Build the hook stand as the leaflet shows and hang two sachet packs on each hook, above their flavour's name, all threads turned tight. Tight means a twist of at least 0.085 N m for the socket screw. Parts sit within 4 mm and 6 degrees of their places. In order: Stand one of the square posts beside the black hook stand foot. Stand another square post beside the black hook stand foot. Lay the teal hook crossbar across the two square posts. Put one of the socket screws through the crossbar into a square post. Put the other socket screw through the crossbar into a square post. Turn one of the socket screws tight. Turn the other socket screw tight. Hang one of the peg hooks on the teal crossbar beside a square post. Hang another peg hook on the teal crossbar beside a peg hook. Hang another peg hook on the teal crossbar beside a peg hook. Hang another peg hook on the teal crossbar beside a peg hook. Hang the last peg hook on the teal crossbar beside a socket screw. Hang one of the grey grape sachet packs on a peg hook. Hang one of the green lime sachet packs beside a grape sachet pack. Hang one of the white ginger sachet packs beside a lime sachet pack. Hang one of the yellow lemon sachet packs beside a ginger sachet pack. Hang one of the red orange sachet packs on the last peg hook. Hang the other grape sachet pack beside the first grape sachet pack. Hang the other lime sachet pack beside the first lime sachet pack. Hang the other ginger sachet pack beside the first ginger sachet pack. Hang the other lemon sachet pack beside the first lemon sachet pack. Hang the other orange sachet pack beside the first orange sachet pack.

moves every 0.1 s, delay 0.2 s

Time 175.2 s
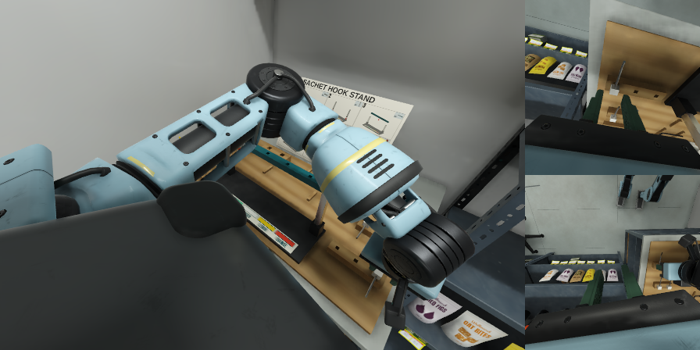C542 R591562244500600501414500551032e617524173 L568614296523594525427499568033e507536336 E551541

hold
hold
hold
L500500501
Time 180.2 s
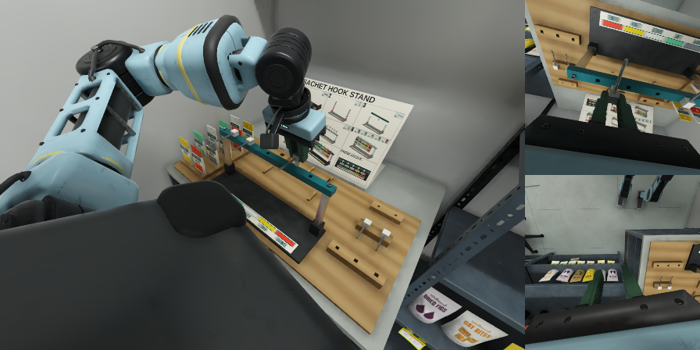C542 R591562244500600501414500551032e617524173 L523571346524594524427501568017e435530349 E551541

L476508529
L484514519
L493510509
L498503502
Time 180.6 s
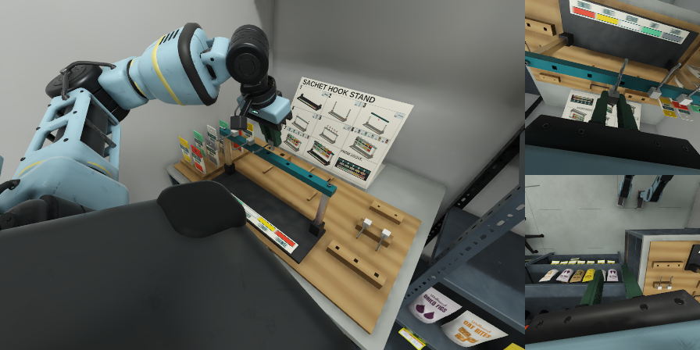C542 R591562244500600501414500551032e617524173 L510573361524594524427501568017e422538345 E551541

L500500500
hold
hold
L500502500
L500503499
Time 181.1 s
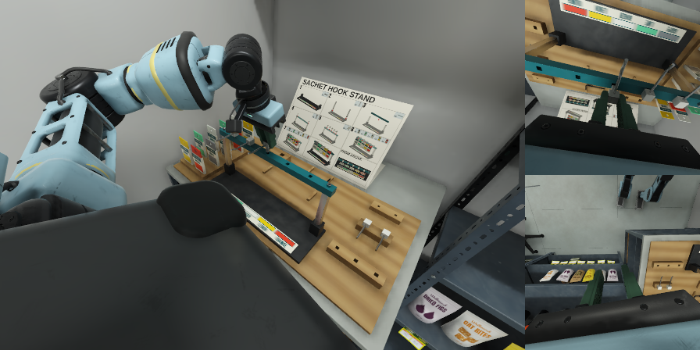C542 R591562244500600501414500551032e617524173 L508575363523594525427500568017e420539344 E551541

L500503499
L500503500
L500504500
L500505500
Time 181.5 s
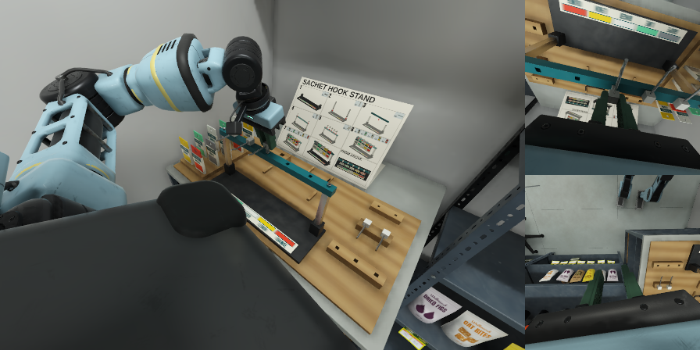C542 R591562244500600501414500551032e617524173 L508576363523594525427500568017e420539344 E551541

L500507500
L500509500
L500508500
L500505500
